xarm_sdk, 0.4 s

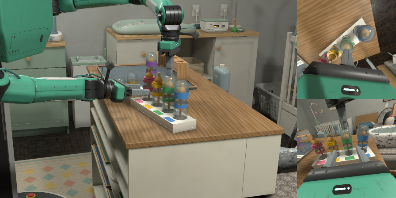R 602 9 975, 67 73 -14, 74 -67 0, 64. L 683 93 1030, 1 0 -100, -1 -100 0, 0. Base. Camera 1116 -1316 1385, -33 90 -30, 94 35 1
right.set_servo_cartesian([602.4, 8.6, 974.6, 178.1, -82.0, 49.6])
right.set_gripper_position(495)
left.set_servo_cartesian([682.5, 92.8, 1030.0, 179.9, -0.4, -0.8])
left.set_gripper_position(0)
base.move(0.0, 0.0, 0.0)

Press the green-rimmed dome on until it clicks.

right.set_servo_cartesian([605.2, 8.6, 973.2, 178.6, -81.9, 49.0])
left.set_servo_cartesian([682.9, 93.9, 1030.7, 179.9, 0.0, -0.9])
left.set_gripper_position(2)
